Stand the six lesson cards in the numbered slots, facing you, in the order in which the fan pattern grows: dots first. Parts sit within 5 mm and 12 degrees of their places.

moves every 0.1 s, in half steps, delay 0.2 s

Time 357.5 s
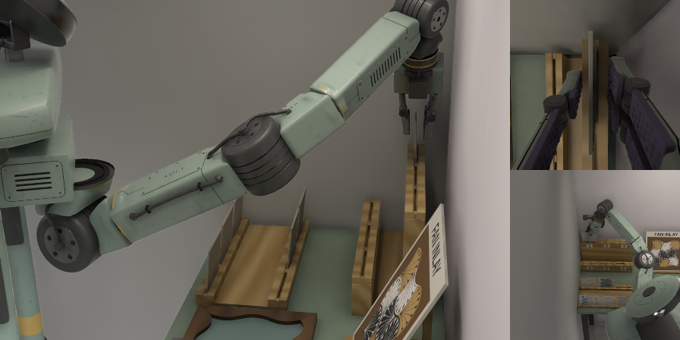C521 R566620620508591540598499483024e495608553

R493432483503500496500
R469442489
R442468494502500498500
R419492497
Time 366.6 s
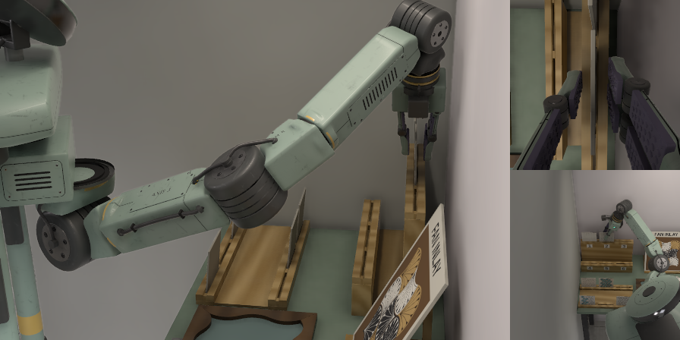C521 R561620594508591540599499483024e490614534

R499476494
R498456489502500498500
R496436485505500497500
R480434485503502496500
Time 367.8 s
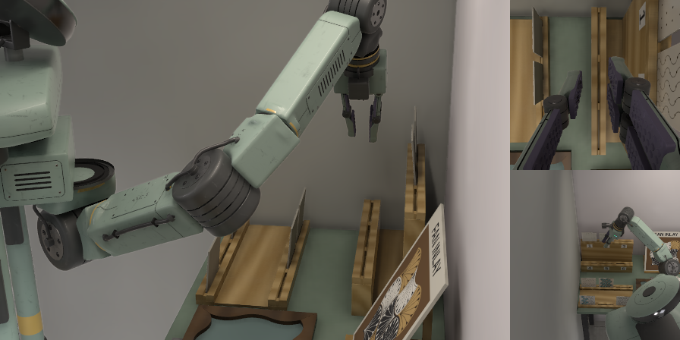C521 R535617601508591542598499483024e480612521

R448576568501500508500
R448578568501498508500
R450576567499498506500
R453572561499500506500
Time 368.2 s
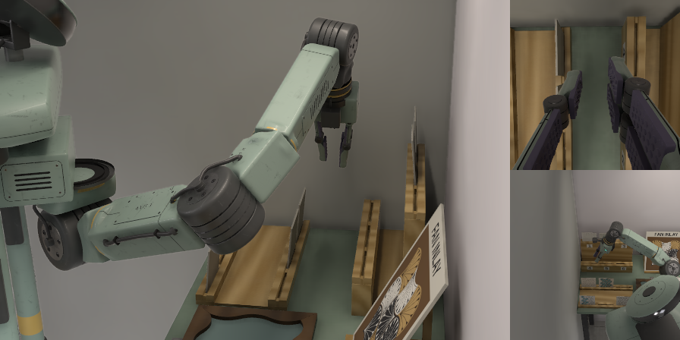C521 R524633615503591542598504483024e482618520

R459562554501500504500
R469546541501500504500
R479530527
R489516514
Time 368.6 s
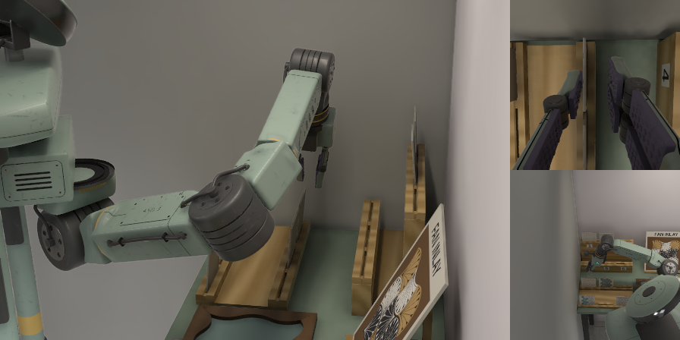C521 R516647627500591541598508483024e485621522

R495508505
hold
hold
hold
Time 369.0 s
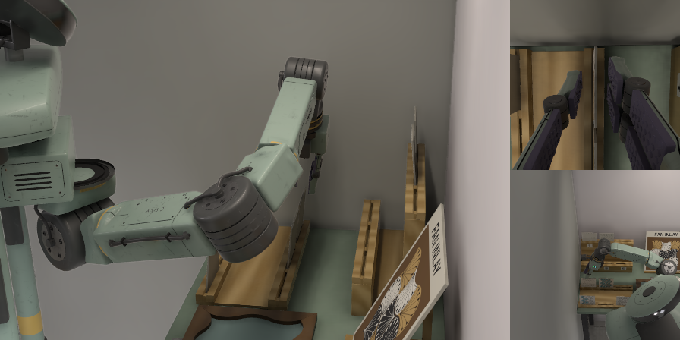C521 R514649629500591541598508483024e486622523

R500512500
R498526500
R496540499
R496548501
R496546501
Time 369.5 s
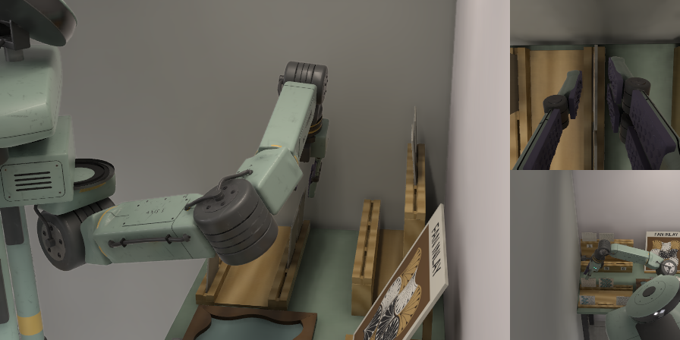C521 R514653629500591541598508483024e486624522

R496536501
R498524500
R500514500
R500508500
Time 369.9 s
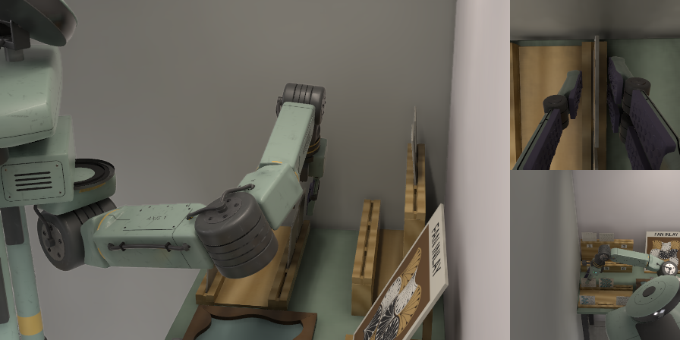C521 R513661629500591541598508483024e486627521

hold
hold
hold
R500500500500500502476
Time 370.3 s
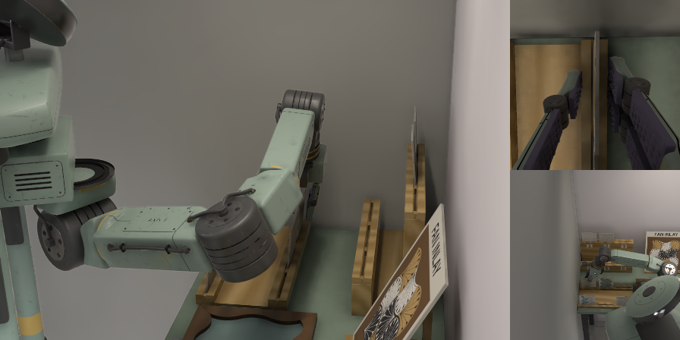C521 R513663629500591541598508483024e486628520

hold
hold
hold
hold
hold
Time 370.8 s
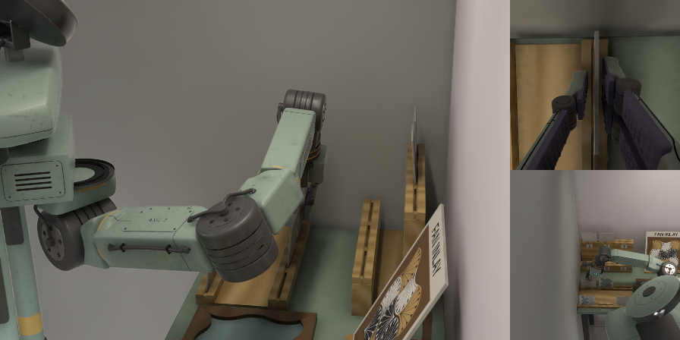C521 R513663629499591541598509483005e486628520

hold
hold
R500490500
R502476500
R504450499
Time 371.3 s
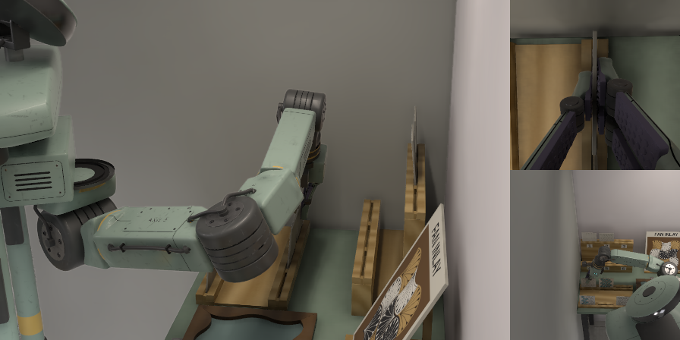C521 R513663629499591541598509483002e486628520

R506422499
R509400495
R512396492
R520400479500500498500
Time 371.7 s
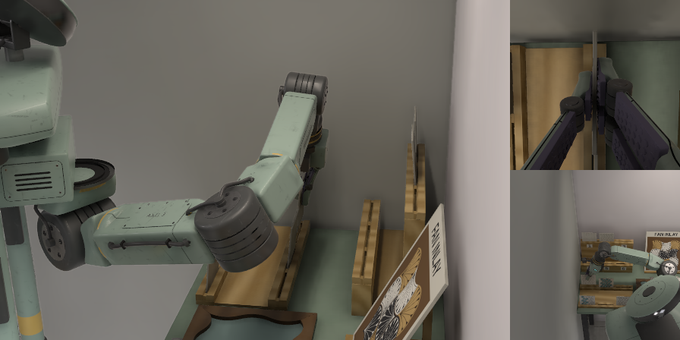C521 R514650629499591541598509483002e486621523

R527410458
R537430437500500498500
R544448420498500498500
R547464411498500498500
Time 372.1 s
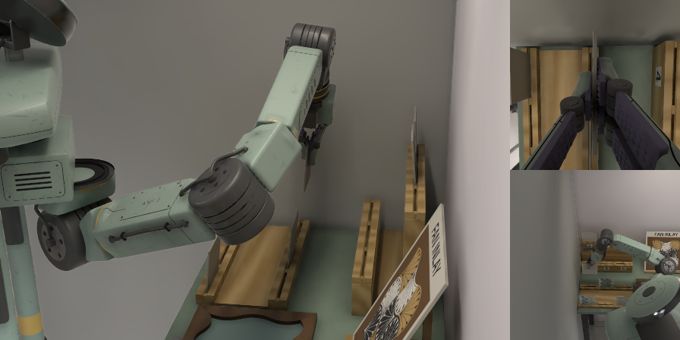C521 R519629622500591541598508483002e483614524

R548470407499500496500
R548472405499500496500
R548472405499500496500
R548474409499500496500
